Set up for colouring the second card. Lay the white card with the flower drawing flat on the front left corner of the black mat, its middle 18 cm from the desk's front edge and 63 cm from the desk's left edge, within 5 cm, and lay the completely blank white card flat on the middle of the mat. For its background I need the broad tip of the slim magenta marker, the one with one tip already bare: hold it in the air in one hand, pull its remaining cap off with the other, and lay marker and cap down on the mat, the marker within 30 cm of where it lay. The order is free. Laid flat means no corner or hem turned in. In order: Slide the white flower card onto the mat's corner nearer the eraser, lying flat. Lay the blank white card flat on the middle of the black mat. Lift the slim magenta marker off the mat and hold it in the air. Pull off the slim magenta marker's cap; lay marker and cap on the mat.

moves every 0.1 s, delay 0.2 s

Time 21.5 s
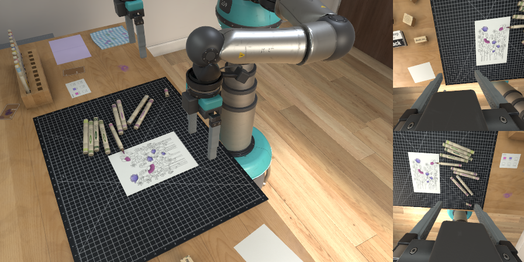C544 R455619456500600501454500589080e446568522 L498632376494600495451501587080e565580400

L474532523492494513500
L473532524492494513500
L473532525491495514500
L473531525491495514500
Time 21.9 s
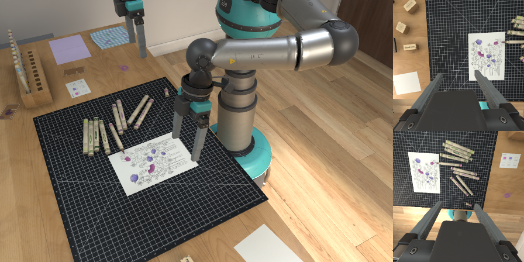C544 R455619456500600501454500589080e446568522 L486646386477595481444503583080e567584400

L474531524492494513500
L474531524492494513500
L474530523492495513500e471516499
L478525520493496512500
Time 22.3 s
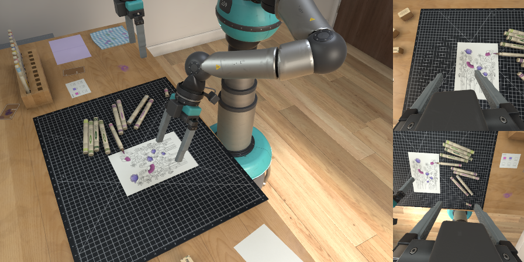C544 R455619456500600501454500589080e446568522 L474660396462586466437503577080e560589399

L484518515495496509500
L491510509497497505500
L496503502
hold
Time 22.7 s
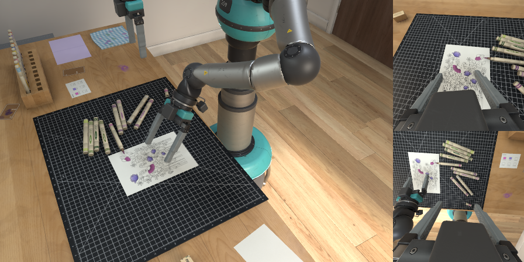C544 R455619456500600501454500589080e446568522 L467668403453577457433500574080e550596400

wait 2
L500500500
L500502500
L500508499
L500513498
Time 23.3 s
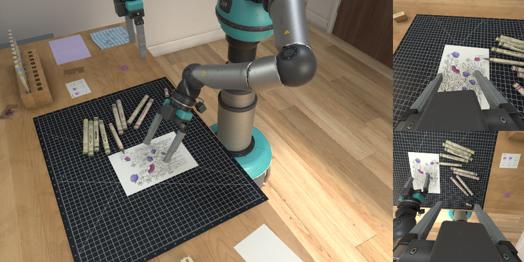C544 R455619456500600501454500589080e446568522 L467668403453577457432500574080e550596400

L500514497
L500513498
L499511500
L500509501
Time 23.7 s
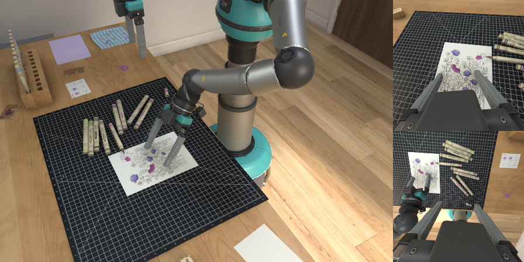C544 R455619456500600501454500589080e446568522 L467673402453577457432500574080e549598400

L501505500
hold
hold
hold
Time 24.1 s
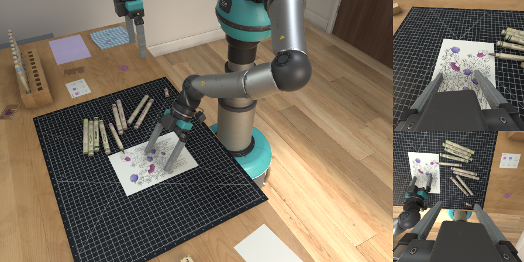C544 R455619456500600501454500589080e446568522 L467676402453577457433500574080e548599400

L500501500
L500502500
L500504500
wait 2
L506503494
L514502487
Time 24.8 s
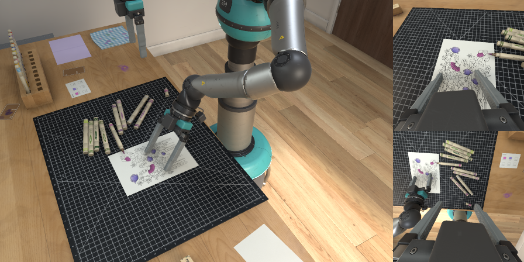C544 R455619456500600501454500589080e446568522 L467676402453576456433501574080e548600400

L523502479
L529502474
L531502471
L532502471
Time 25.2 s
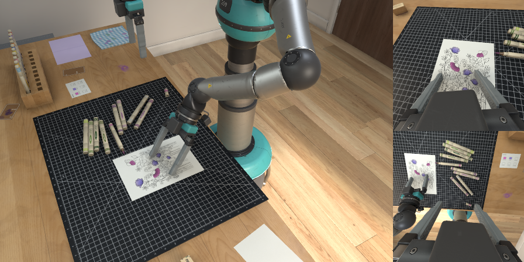C544 R455619456500600501454500589080e446568522 L473676395453577456433501574080e558597400

L532502471
L532502471
L532502470
L531501471
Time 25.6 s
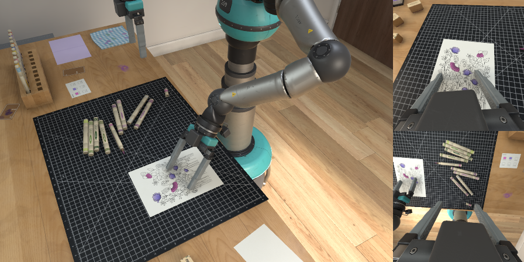C544 R455619456500600501454500589080e446568522 L487676383453577456433501574080e572592402

L526501476500500501500
L520501482
L512502490
L504502496
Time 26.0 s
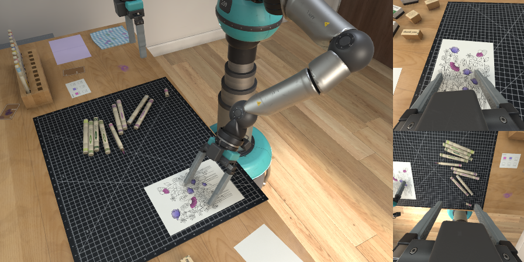C544 R455619456500600501454500589080e446568522 L499676372452576456433500574080e581589404

hold
hold
hold
hold
L500492500
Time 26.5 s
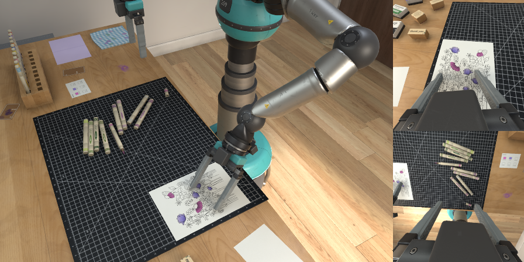C544 R455619456500600501454500589080e446568522 L501677371452576456433501574080e581588404

L500482500
L498476499
L499478500
L499487500
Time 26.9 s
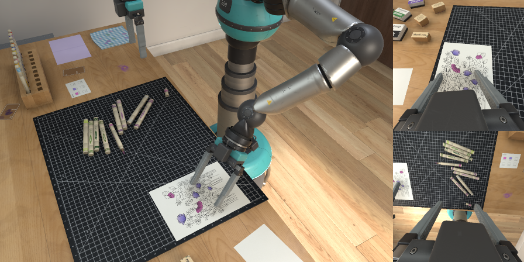C544 R455619456500600501454500589080e446568522 L501670371452576456433500574080e584586406

L500495500
hold
L500500500
hold
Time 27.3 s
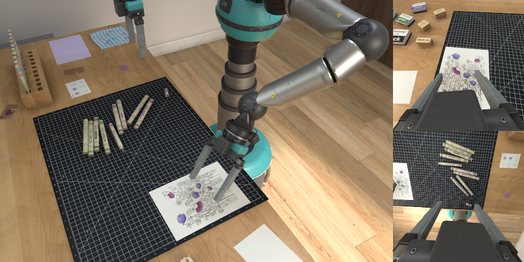C544 R455619456500600501454500589080e446568522 L501667371452576457433500574080e586585406

L500501499
L502500495498500499500
L505499490496500499500
L508499485494500499500
L511499481492500499500
L513497478490501498500
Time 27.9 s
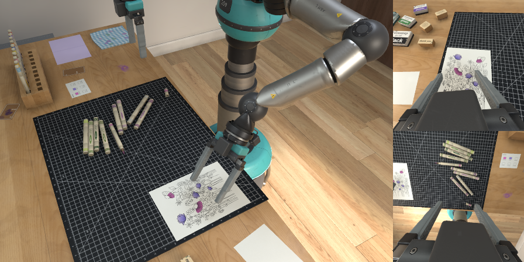C544 R455619456500600501454500589080e446568522 L502667368453575454433504574080e586585407

L514495475488502498500
Re500500501 L516494472486502497500e502494501
L518492471485503496500e502493502
L519491471485505495500e502494502
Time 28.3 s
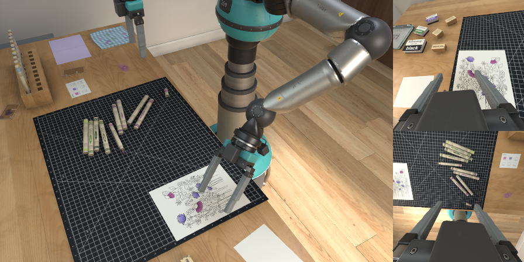C544 R455619456500600501454500589080e446568522 L508665357454568443434518573080e588584407

Re500500500 L518488471484506495500e502493501
L518488474483508494500e500493501
L517489477483510492500e500492501
L516488478484511491500e501492501
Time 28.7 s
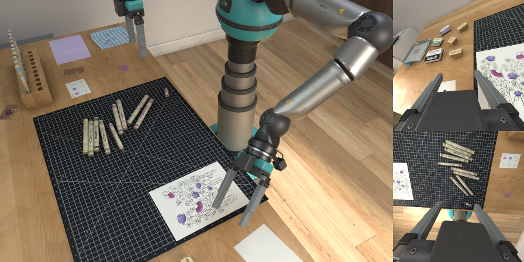C544 R455619456500600501454500589080e446568522 L516661345454557431442540571080e589581408

L515489482485512490500e500490501
L514490485486513489500e498489500
L513493489487514487500e498491500
L511495491488515486500e498492500
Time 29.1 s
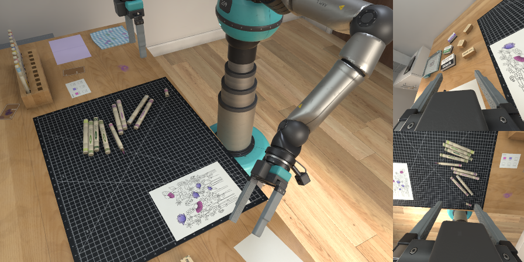C544 R455619456500600501454500589080e446568522 L523656336449547428462563567080e588576408

L511497493490515486500e496491499
L511500495492515485500e495490499
L510502497493514485500e495492499
L510503498494513485500e495493499
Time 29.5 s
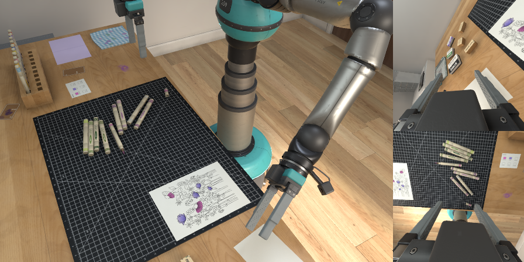C544 R455619456500600501454500589080e446568522 L528654333444547432492579561080e587573408

L510504499494513486500e494494498
L510505500495512487500e494495498
L510504499497510488500e495494499
L509504499498508489500e496496499
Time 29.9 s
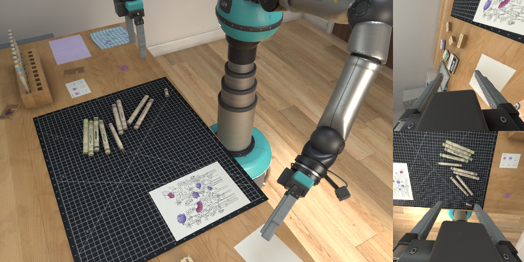C544 R455619456500600501454500589080e446568522 L533655332442554439522583552080e584570407

L507504499498506491500e496497499
L505504500498505494500
L504502500499503495500
L503501500499502497500
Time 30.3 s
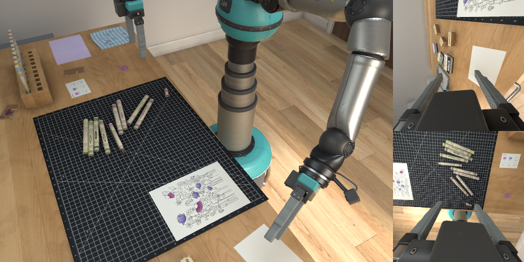C544 R455619456500600501454500589080e446568522 L536657332444560443539580545080e583569406

L501500500
hold
hold
L500506499500500500486
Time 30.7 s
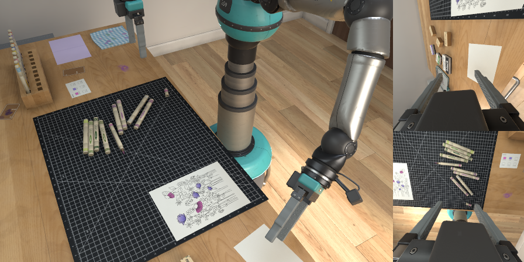C544 R455619456500600501454500589080e446568522 L537658332445561444544579543080e582568406

L500513499500500500471
L499517499
L499517499500499500470
L500517499
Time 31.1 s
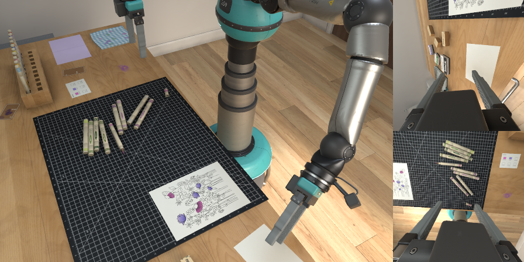C544 R455619456500600501454500589080e446568522 L537662331444561444544579543058e583573406

L500516499500500500477
L500516499
L499515499
L500514499
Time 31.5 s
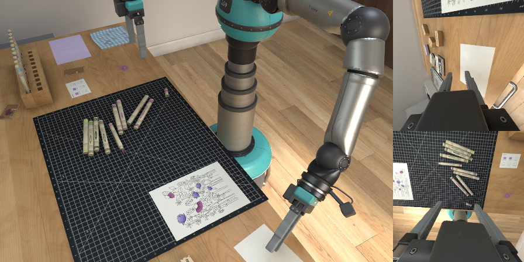C544 R455619456500600501454500589080e446568522 L537669331445562444544579544026e583580405

L500513500
L500508500
hold
hold
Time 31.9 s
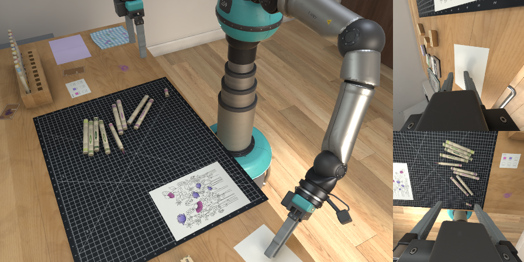C544 R455619456500600501454500589080e446568522 L537674331445561444543579543025e583585405

L508503505
L516502509
L524502512501499500500
L527502514
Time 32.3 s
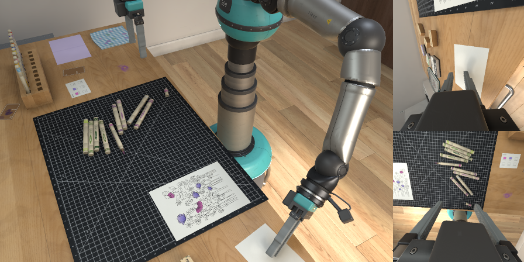C544 R455619456500600501454500589080e446568522 L539674332444561444543579543025e583583405

L526502514501499499500
L522502511
L514502507500499500500
hold
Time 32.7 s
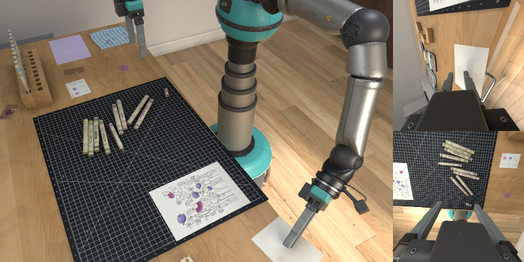C544 R455619456500600501454500589080e446568522 L550674337445561443543579544025e583579405

hold
L501502501501500499500
hold
hold
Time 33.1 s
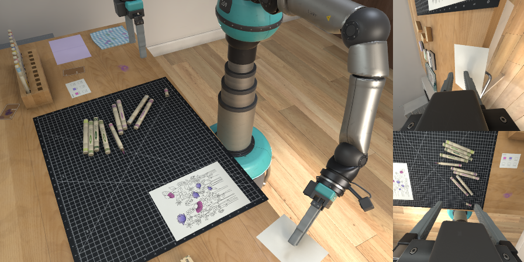C544 R455619456500600501454500589080e446568522 L551674338445561443542579544025e584578405

L502493502
L504485503500501501503
L513485506496504505500
L523493512492507509504
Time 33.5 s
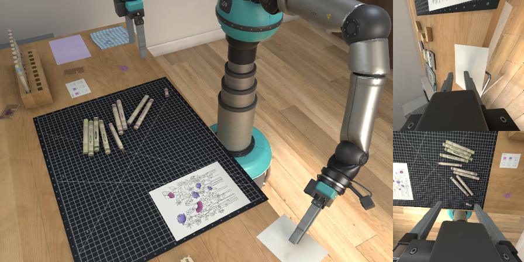C544 R455619456500600501454500589080e446568522 L552671338445561443542579544027e583575406

L529497515490509511500
L529498515490509512500
L524505514490507513500
L519513511489504513500
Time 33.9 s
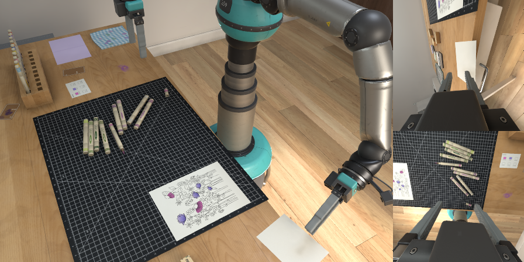C544 R455619456500600501454500589080e446568522 L563668344430544444534590528031e586584406

L512519506489502513500
L505521502491500512500
L494516496494499508500
L485508489497499504500
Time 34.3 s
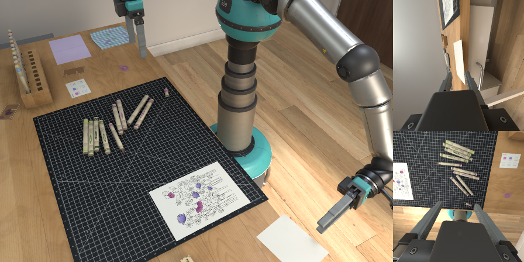C544 R455619456500600501454500589080e446568522 L568676348421522443517598513031e589609413

L481502485
L483500487
L490500492
hold
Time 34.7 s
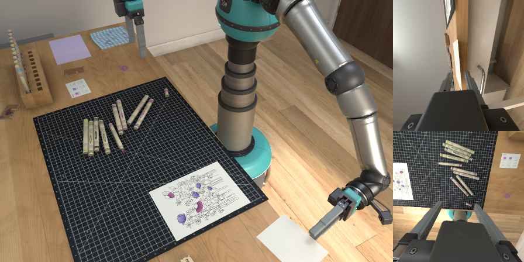C544 R455619456500600501454500589080e446568522 L561678343421517442514599511031e586615415

hold
L500500500500500500469
hold
hold
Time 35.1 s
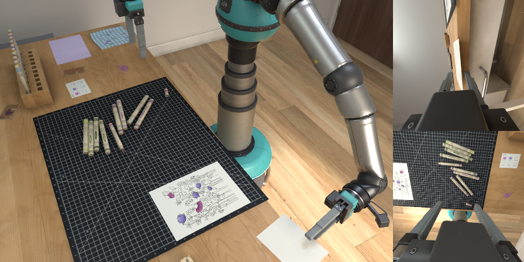C544 R455619456500600501454500589080e446568522 L560678342421517442514598511029e586615414

hold
hold
hold
hold
